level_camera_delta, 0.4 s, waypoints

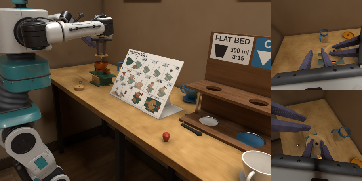R -225 277 1482, -9 84 54, 98 0 17, 31. L -293 239 1535, 51 71 48, 69 0 -73, 38. Base. Camera 492, 1 34 94, 100 -3 0

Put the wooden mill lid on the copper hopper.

R501509498500500500490
